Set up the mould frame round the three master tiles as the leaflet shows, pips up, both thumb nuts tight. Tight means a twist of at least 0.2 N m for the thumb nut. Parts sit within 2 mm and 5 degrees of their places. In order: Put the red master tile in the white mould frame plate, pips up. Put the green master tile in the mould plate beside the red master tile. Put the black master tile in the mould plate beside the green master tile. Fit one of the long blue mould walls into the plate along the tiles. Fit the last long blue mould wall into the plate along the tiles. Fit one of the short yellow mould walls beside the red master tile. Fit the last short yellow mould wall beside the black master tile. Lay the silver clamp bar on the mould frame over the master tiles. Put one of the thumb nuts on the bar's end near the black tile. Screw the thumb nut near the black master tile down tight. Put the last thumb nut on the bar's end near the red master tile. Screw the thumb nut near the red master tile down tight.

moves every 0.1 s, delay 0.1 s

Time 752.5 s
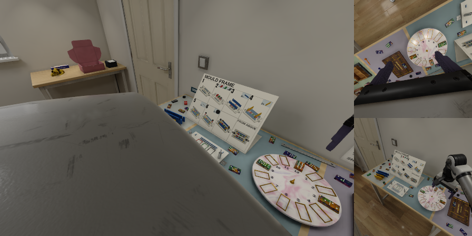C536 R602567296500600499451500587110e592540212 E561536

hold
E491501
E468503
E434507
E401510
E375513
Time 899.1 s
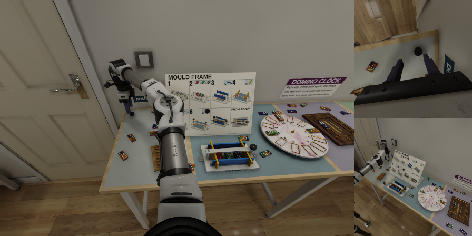C542 R436624403500600499489501599053e495571335 E506541

R501509501
hold
hold
hold
hold
R499502504
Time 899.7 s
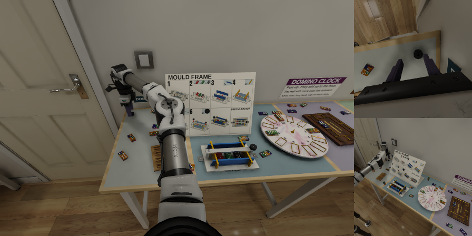C542 R436627404500600500489500599053e496573336 E506541

R499506507
R499513506
R500517503501500499500
R500515501
R500511500500500500500
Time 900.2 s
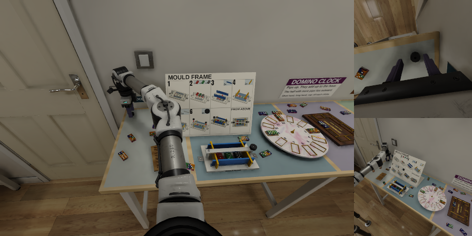C542 R436633406500600500489500599053e493576336 E506541

hold
hold
hold
R500500500500500500460
R500500500500500500460
R500500500500500500460
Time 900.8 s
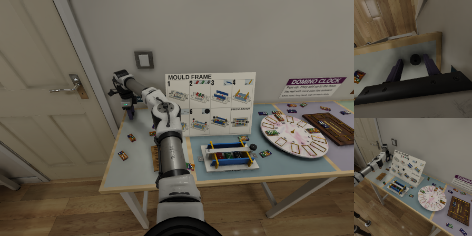C542 R436635406500600500489500599053e493577336 E506541

R500500500500500500460
R500500500500500500464
hold
hold
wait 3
R500494500
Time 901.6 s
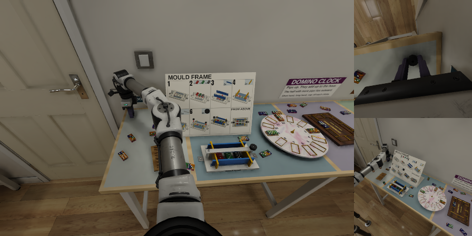C542 R436635406500600500489500599025e493577336 E506541

R500487500
R500477500
R500469499
R503459496500498500500
R509456491500494500500
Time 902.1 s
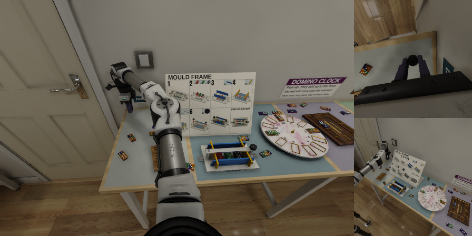C542 R436624406500600500489500599025e492573335 E506541

R523467481500487500500
R535483470500480500500
R542493464500476500500
R543496463499476500500
R543497463499476500500
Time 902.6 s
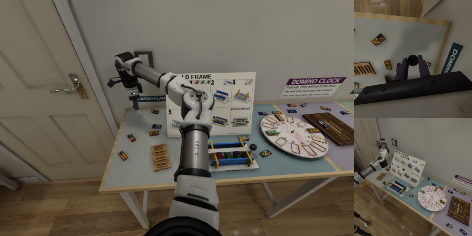C542 R454611390500600501455499589025e522564333 E506541

R543497464499476500500
R544497464499475500500
R544498464499475499500e549505478
R544499465499476499500
R545500466499476500500
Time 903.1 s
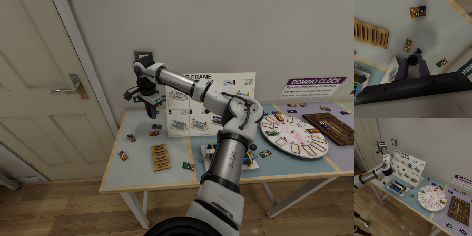C542 R474610373500600501423500564025e546565324 E506541

R545500467499475500500
R546500468500475500500e543495462
R546500468500476499500e540492459
R547501468499476499500e538501458
R547501470499476500500e535507457
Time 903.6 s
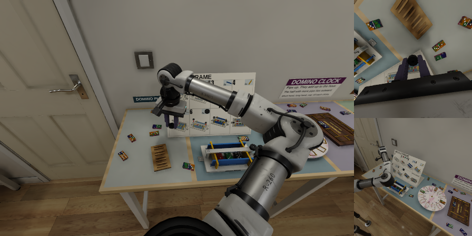C542 R498610356500600501403500525025e569565306 E506541

R548501471499476500500e532497451
R548500471499476500500e529496448
R547500471500476500500
R545500473500477500500
R540501477500480499500
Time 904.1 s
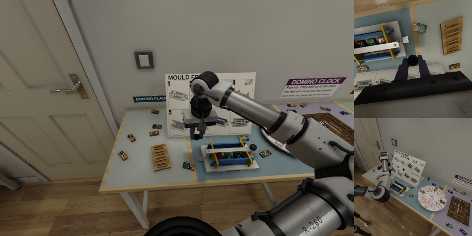C542 R525610339499600501403499477025e588568275 E506541

R527505484499486499500
R513510492499493499500
R505513497
R502512500500499500500
R500507500
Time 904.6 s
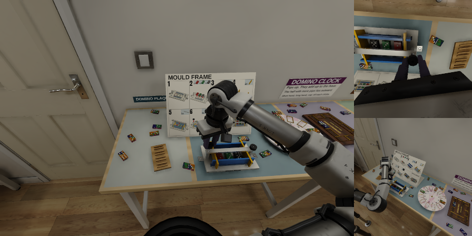C542 R533614334500600500406500465025e591572267 E506541

hold
hold
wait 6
R501503500
R501506499
R501508499
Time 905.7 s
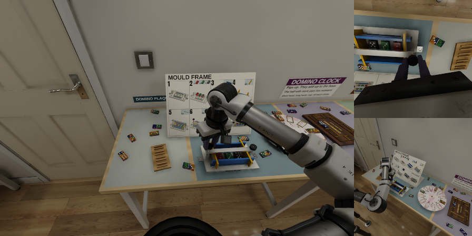C542 R533616334500600500407500464025e591574267 E506541

R501508500
R500508500
R500507500
R500504500
hold
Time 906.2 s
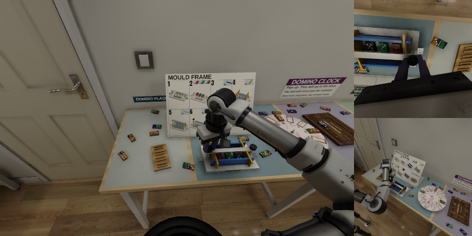C542 R533620334500600500407500464025e591576267 E506541

hold
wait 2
R500500499500511500500
R500500499500523500500
R500500499500537500500
R500500499500548500500
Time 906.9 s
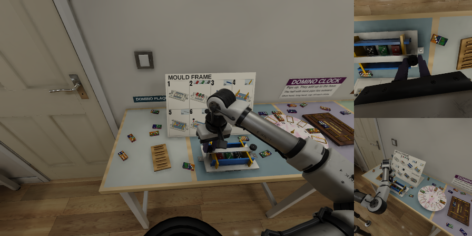C542 R533620334500600500401500485025e591574266 E506541

R500500499500553501500
R500500499500554501500
R499500499500554501500
R499500499500555501500
R499500500500555501500
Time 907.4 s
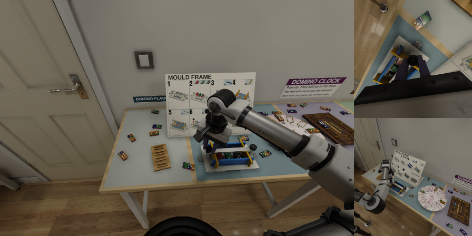C542 R534620334500600500425500566025e591569265 E506541

R499500500500554501500
R499500500500554501500
R498500500500554501500
R498500501501554502500
R498500501501554502500
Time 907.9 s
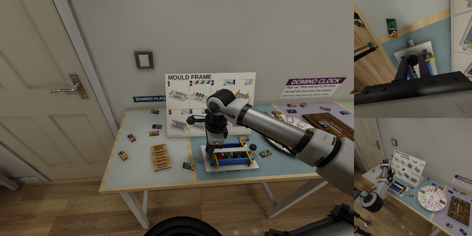C542 R534620334501600500514500599025e590562264 E506541

R499500501501554501500
R499500501500554501500
R499500502500554501500
R499500502501554501500
R499500502501554501500e500500500
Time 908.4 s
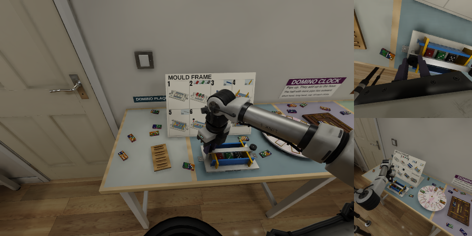C542 R534620334500600500590500543025e588553263 E506541

R499500502500554501500e501505502
R499500502500554501500
R500500502501554501500e500501500
R500500502501554501500e501504500
R500500502501554501500e500500500
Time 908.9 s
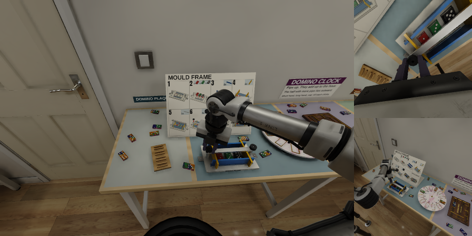C542 R534620334500600500586500449025e587552262 E506541

R500500502501554501500e501504500
R500500502501554501500
R501500502501554501500e501502499
R501500501501553501500e502505499
R501500501501546501500
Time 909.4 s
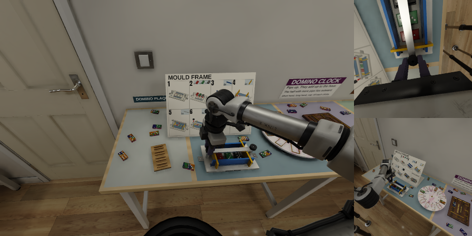C542 R533620334500600499505499400025e587552263 E506541

R501500501501535501500
R501500501501520500500
hold
hold
hold
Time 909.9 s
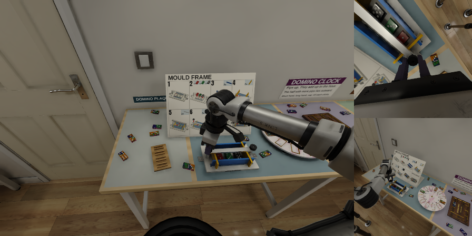C542 R533620334499600500454500411025e587550262 E506541

R501500500501499500510
R501500500501497500508
R501500500501491500500
R501500500501483499500
R500500500501468499500e504513501
R499500501500454499500
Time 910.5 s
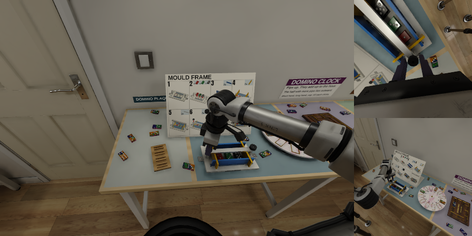C542 R534620334499600500465500406033e587551262 E506541

R500501500500447500500
R500500500500446500500
R500500500500446499500
R500500500500446499500
R500500500500446500500e504518502
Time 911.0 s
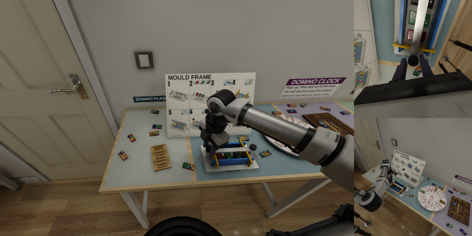C542 R533620334500600500561500421033e590561264 E506541

R500500500501446500500
R500501500501446499500
R500500500500446499500
R500500500500445499500
R500500500500445500500
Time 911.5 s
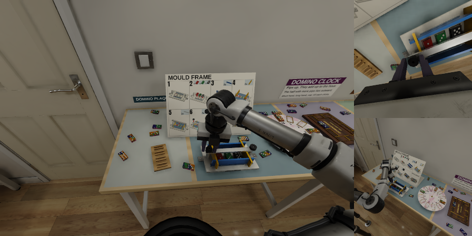C542 R533620334500600500600500498033e591568265 E506541

R500500500500446500500
R500500500500446500500e501515503
R500500500500446499500
R500500500501446499500
R500500500501446500500e500501499
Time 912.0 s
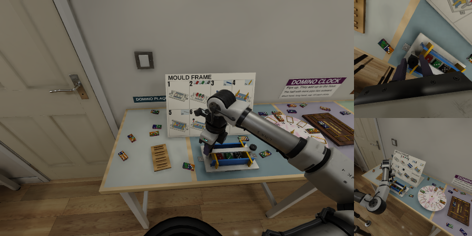C542 R533620334500600500556500583033e591574266 E506541

R500500500500446500500e499492499
R501500500500445499500
R500500500500445499500
R500500500500446500500
R500500500500446500500e499494500
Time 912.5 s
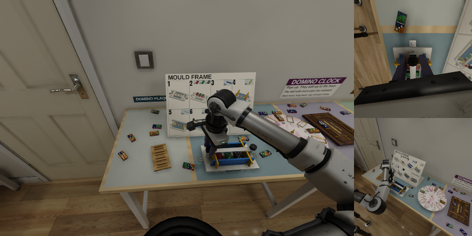C542 R533620334500600500452500588033e591576266 E506541

R500500500500446499500e500489498
R500500500501446499500
R500501500500446500500
R500501500500446500500
R500500500500451499500
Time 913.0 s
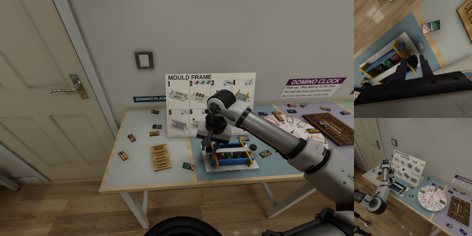C542 R533620334500600500402499518033e591575266 E506541

R500500500500458499485
R500500500500473500500
R500499501500487500500
R500499501500497500500
R500500500500503500500
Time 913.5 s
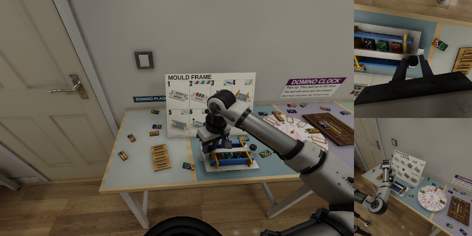C542 R533620334500600500410500457029e591578267 E506541

R500500500500513500500
R500500500500523500500
R500500500500537500492
R500500500500549501500
R500500500500554501500
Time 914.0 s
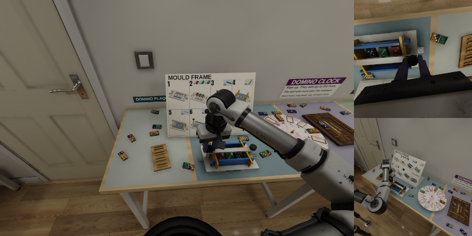C542 R533620334500600500401500488026e591576267 E506541

R500500500500555501500
R499500500500556501500
R499500500500556501500
R499500501500555501500
R499500501500555501500
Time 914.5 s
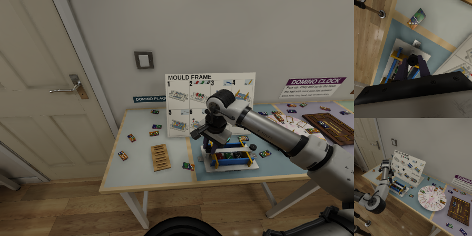C542 R534620334501600500445500584026e591569265 E506541

R499500501501555501500
R498500501501555501500
R498500502501555502500
R498500502501555502500
R498500502501555501500e498490498
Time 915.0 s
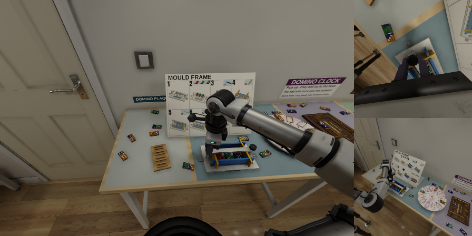C542 R534620334500600499541501591026e590561264 E506541

R499500502501556501500
R499500503501556501500
R499500503501555501500
R499500503501555501500
R499500503501555501500
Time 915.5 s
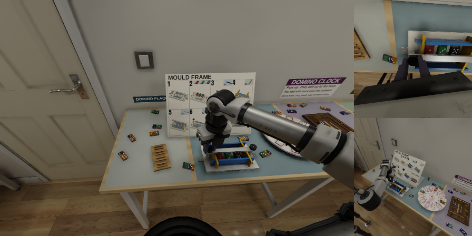C541 R534620334500600499597500523026e588555263 E506541

R499500503501555501500e500498499
R499500503501556501500e501503501
R500500503501556501500e500499499
R500500503501555501500e501504500
R500500503501555501500
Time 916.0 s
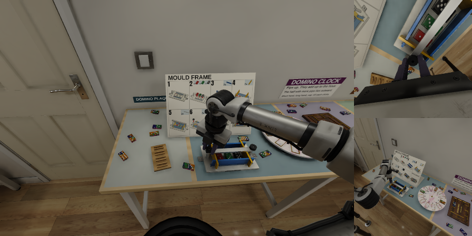C542 R533621334500600499571500430026e587552263 E506541

R500500503501555501500e501502500
R500501502501556501500e502505499
R501501502501554501500
R501500502501546501500
R501500502501536500500e497491498
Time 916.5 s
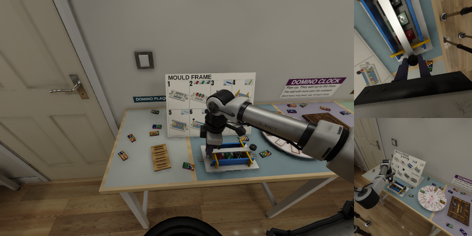C542 R533620334499600500471499404026e586550262 E506541

R500500502501521500500
hold
R500500501501501500500
hold
R501500501501499500510
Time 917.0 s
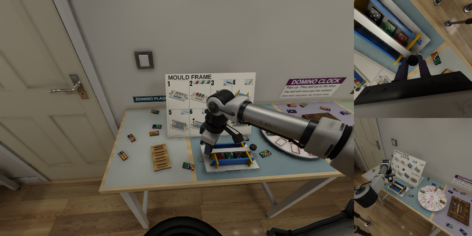C542 R533620334499600500447499415026e586548262 E506541

R501500501501498500507
R500500501501497500500
R500500501501492500500
R500500501501484500500
R500500500500468500500
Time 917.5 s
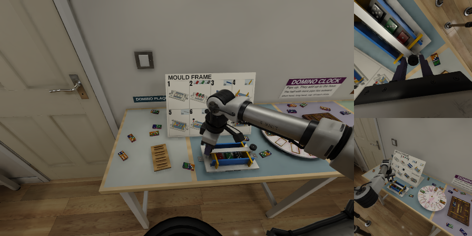C542 R533620334499600500455500411033e586549262 E506541

R500500500500453499500
R500501500501447499500
R500501500501445499500
R501500500500445500500e505519502
R500500500500445499500
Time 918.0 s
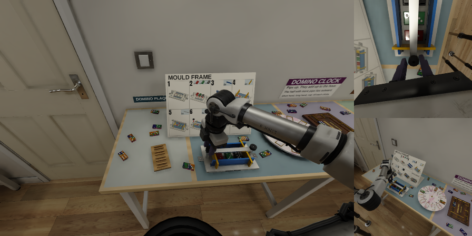C542 R533621334500600500540501408033e588556263 E506541

R500500500500445499500
R500500500500445499500
R500500500500445500500
R500500500500445500500
R500500500500445500500e503517502
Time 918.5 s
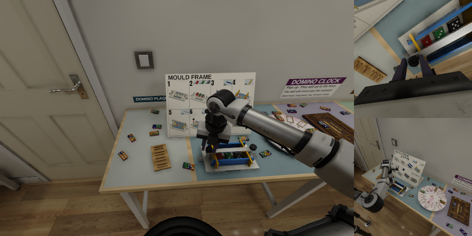C542 R533620334499600500599501484033e590564264 E506541

R500500500501445499500
R500500500501445499500
R500500500500445499500
R500501500500445500500
R500501500500445500500
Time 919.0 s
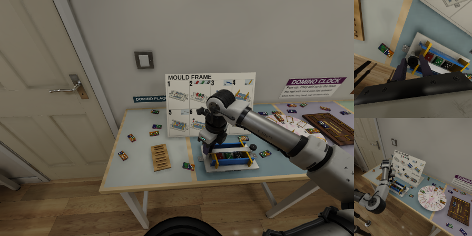C542 R533620334500600500566500575033e591571266 E506541

R500500500500445499500
R500499500500445499500e500500501
R500500500500445500500e500493498
R501500500500445500500
R500500500501445499500
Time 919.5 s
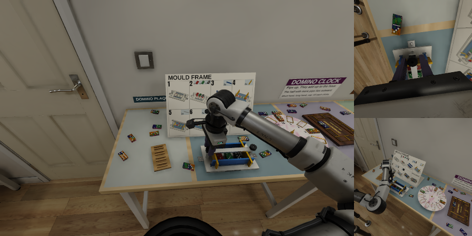C542 R534621334500600500462500593033e591574266 E506541

R500500500501445499500
R500500500500445499500e500495499
R500500500500445500500
R500500500500445500500e500501500
R500500500500446499500
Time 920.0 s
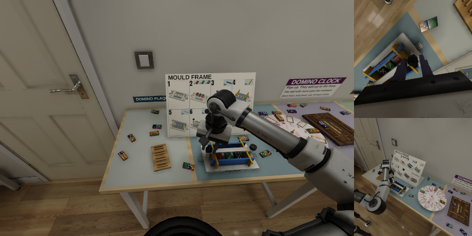C542 R533620334499600501404499528033e591574266 E506541

R500500500500451499500
R500500500500458500486
R500500500500473500500
R500500500500487500500
hold
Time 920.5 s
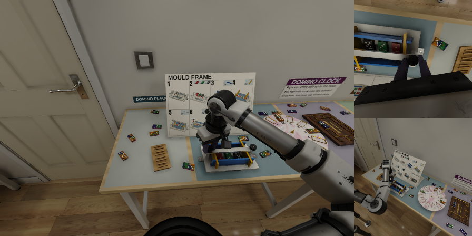C542 R533621334499600500409499458026e591578267 E506541

R501500500500503499500
R501500500500513500500
R500500500500524500492
R500500500500538500500
R500500500500549500500
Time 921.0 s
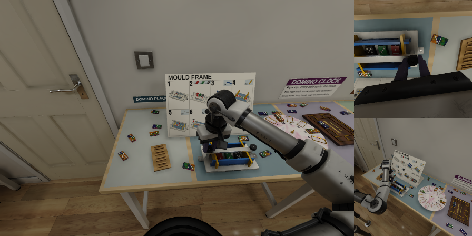C542 R533621334499600500402500480026e591577266 E506541

R500500500500554500500
R500500500500555501500
R499500500500555501500
R499500500500555501500
R499500500500555501500
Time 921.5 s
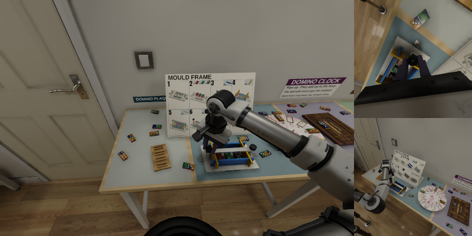C542 R534621334501600500429500571026e591571265 E506541

R499500500500555502500
R498500501500555502500
R498500501500556501500
R498500502500556501500
R498500502501555501500
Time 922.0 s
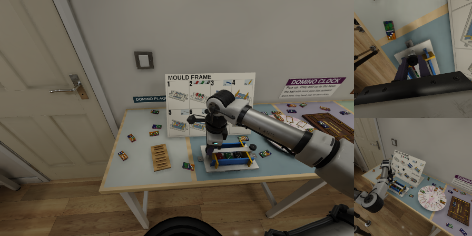C542 R534621334501600500523500597026e590564264 E506541

R498500502501555501500
R498500503501556501500
R498500503501556501500
R498500503501555501500
R499500503501555501500
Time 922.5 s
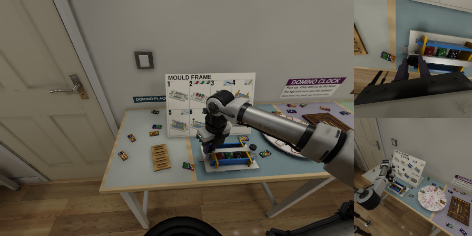C542 R534621334501600499595500532026e588555263 E506541

R499500504501555501500e501501499
R499500504501556501500e502505500
R499500504501556501500e501501499
R500500504502555501500e502505499
R500500503502555501500e501502498
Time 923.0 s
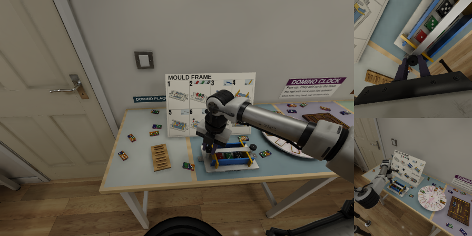C542 R533621334500600499578499437026e587552263 E506541

R500500503501556501500e501503499
R501500503501556501500e501504499
R501500503501555501500
R501500502501554500500
R501500502501547500500e496486497
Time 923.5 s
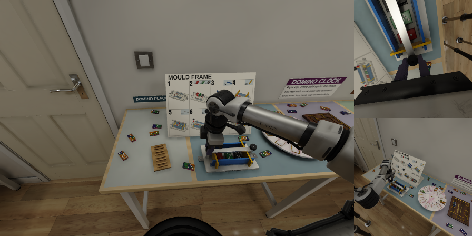C542 R533621334499600499479499402026e586550263 E506541

R501500502501536500500
R501500501501520500500
R501500501501508500500
hold
hold
